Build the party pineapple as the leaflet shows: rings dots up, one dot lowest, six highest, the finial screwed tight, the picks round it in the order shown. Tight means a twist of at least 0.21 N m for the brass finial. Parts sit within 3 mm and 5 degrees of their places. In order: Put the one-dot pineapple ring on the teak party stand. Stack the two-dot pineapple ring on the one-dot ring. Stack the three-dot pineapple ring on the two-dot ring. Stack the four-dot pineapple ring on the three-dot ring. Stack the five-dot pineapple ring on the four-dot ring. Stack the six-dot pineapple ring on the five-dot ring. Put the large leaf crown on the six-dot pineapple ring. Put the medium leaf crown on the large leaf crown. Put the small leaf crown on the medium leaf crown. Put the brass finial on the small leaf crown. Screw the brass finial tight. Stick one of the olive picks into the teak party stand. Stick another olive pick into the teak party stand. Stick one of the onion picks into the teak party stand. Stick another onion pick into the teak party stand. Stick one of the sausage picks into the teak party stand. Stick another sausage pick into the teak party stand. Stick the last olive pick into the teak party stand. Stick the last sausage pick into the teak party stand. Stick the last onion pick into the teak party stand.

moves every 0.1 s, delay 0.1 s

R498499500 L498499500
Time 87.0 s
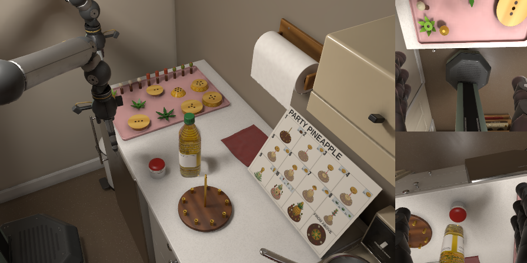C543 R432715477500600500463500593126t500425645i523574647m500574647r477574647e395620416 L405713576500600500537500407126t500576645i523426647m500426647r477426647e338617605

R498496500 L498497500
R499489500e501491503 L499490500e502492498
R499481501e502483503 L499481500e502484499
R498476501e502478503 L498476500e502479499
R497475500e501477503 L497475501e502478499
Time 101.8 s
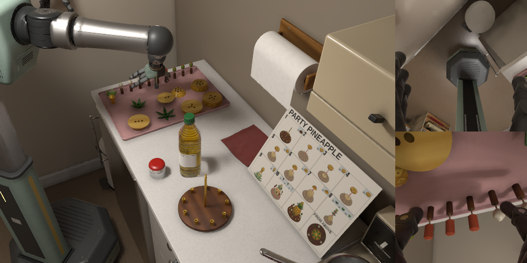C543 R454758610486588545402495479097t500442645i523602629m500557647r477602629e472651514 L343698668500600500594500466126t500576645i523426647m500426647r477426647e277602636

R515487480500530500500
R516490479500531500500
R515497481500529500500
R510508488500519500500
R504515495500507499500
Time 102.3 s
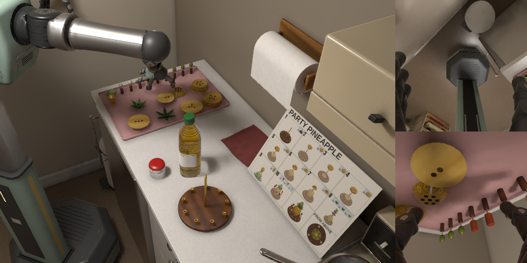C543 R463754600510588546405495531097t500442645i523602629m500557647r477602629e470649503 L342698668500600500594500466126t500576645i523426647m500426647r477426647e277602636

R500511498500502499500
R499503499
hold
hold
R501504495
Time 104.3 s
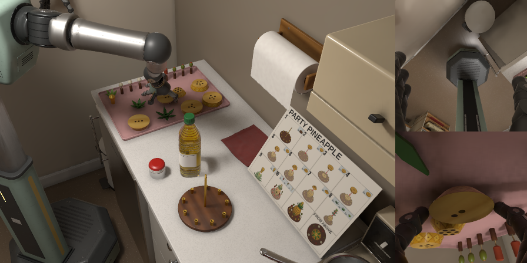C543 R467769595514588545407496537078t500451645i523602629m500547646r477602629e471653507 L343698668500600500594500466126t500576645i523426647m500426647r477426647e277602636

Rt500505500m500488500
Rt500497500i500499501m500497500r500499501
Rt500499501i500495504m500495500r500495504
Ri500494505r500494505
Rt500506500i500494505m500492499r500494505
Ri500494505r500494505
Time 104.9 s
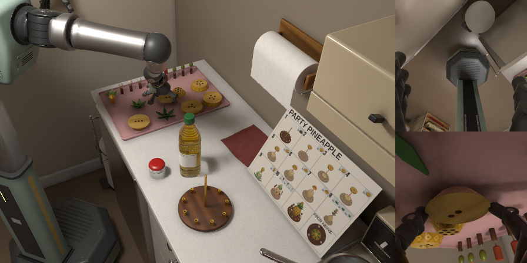C543 R467769595514588545407496537074t500450645i523599632m500542647r477599632e471653507 L343698668500600500594500466126t500576645i523426647m500426647r477426647e277602637

Ri500494505r500494505
R498497499i500494504r500494504
R498486499i500497502r500497502
R500475497500501500500t500504500
R508467487500505500500i500498501r500498501
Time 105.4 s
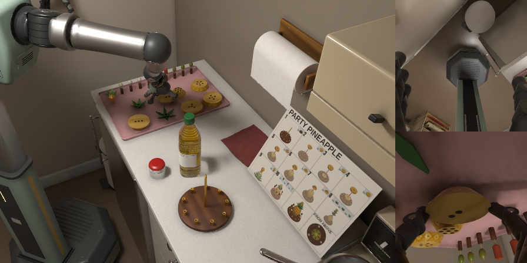C543 R467769595514588545407496537073t500451645i523591638m500542646r477591638e471652505 L343698668500600500594500466126t500576645i523426647m500426647r477426647e277602636

R515464477500510500500
R521468468500514501500e488490462
R526472463499516501500i500498501r500498501e486494460
R527474461499517500500
R527473461500517500500
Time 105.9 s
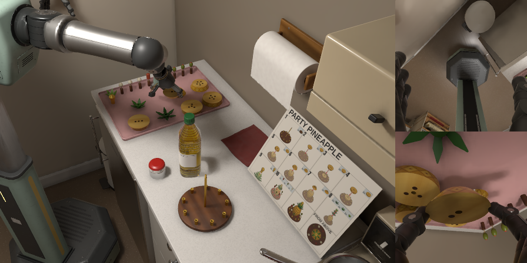C543 R477751582522588541416495554073t500451645i523588640m500542646r477588640e465646486 L342698668500600500594500466126t500576645i523426647m500426647r477426647e277603636

R527475460500517500500
R526475460499517501500
R526476458499516501500e482497473
R526477457499515501500e480499475
R525478456500514502500e482497477
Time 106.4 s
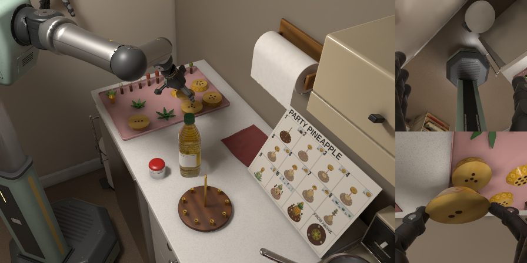C543 R492737560532589532437495578073t500451645i523587640m500542646r477587640e455643468 L342698668500600500594500466126t500576645i523426647m500426647r477426647e277603636

R524479456500513502500e483497480
R523480453499512502500
R522480454499512502500
R520483454499513502500
R519482452499514502500
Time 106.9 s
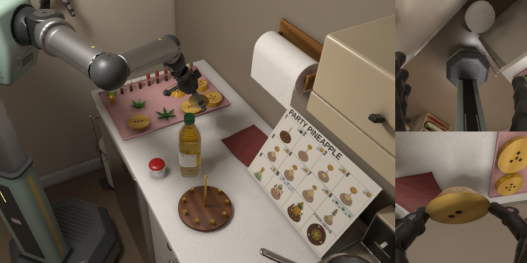C543 R505727538536590524456493589073t500451645i523587640m500542646r477587640e444641456 L343698668500600500594500466126t500576645i523426647m500426647r477426647e277603636

R516482452499517502500e488497490
R514482452499521501500
R512482450499525499500
R509482450498528498500
R505482450498532498500
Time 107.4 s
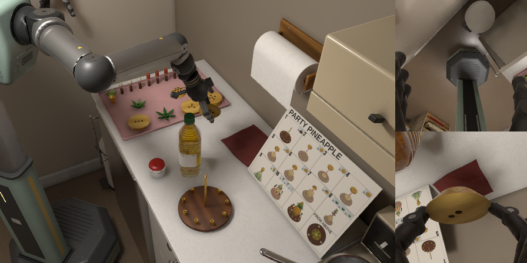C543 R515717509539591509492494600073t500451645i523587640m500542646r477587640e436638450 L343698668500600500594500466126t500576645i523426647m500426647r477426647e278602637

R502484450498533498500e497480501
R500487450498531498500e497469504
R497490448498530498500e496474503
R494493447498526498500e493485499
R492497447499522498500e490483498
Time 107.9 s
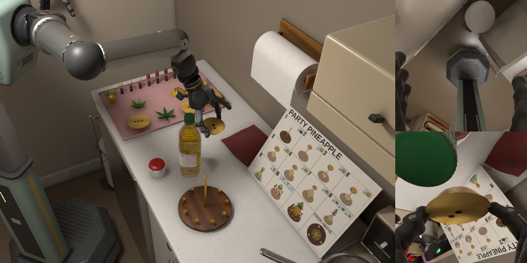C543 R517710481540590482549496587073t500451645i523587640m500542646r477587640e432627450 L343698668500600500594500466126t500576645i523426647m500426647r477426647e278603636

R490501445499519499500e488484497
R488504447499516499500e488493495
R488507450499515499500e488501493
R489510455499513499500e491506493
R492515472500508499500
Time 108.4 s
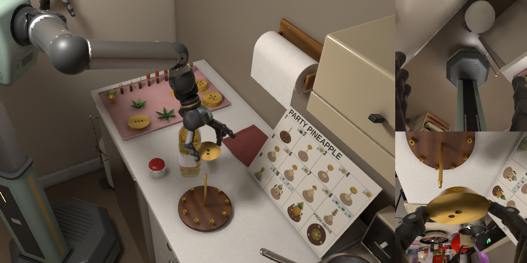C543 R512711452533588467576496565073t500451645i523587640m500542646r477587640e426622447 L342698668500600500594500466126t500576645i523426647m500426647r477426647e278603636

R496518488500503500500
R498512497
hold
hold
hold
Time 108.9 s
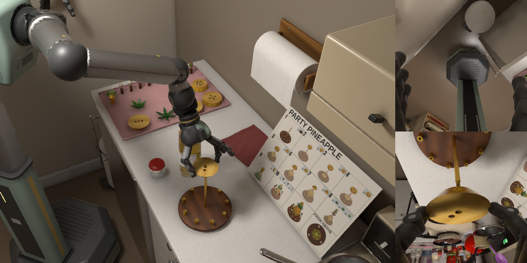C543 R511718445531588465580496559073t500451645i523587640m500542646r477587640e425625445 L343698668500600500594500466126t500576645i523426647m500426647r477426647e278603637

hold
hold
R499502499
R500505500
R500506500
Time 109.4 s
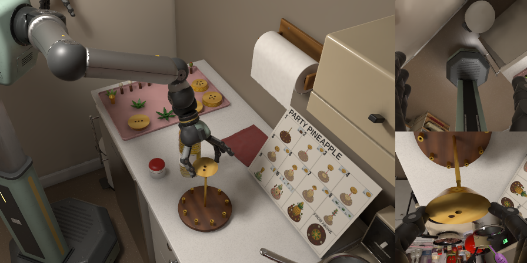C543 R511718445531588465580496559073t500451645i523587640m500542646r477587640e425625445 L342698668500600500594500466126t500576645i523426647m500426647r477426647e278603637

R500506500
R499508500
R499509500
R499509500
R498509499
